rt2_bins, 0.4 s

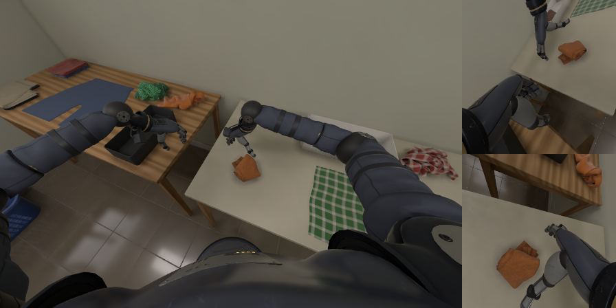R 515 -112 913, -34 -22 -92, 78 49 -40, 96, tips 15 -36 107, 21 130 108, 4 130 109, -12 130 105, -30 122 87. L 543 160 976, 0 0 -100, -45 89 0, 50, tips 15 -14 125, 21 -79 125, 4 -79 125, -13 -80 122, -27 -82 109. Base. Head -8 55. Camera 122 -10 1467, 57 -8 -82, -14 -99 0

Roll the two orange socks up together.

0 116 123 123 146 99 121 0 128 131 130 128 126 129 128 126 129 128 126 129 128 127 129 128 128 128 128 128 128 122 128 128 128 128 128 128 128 128 128 128 128 128 128 128 128 128 128 128 128 128
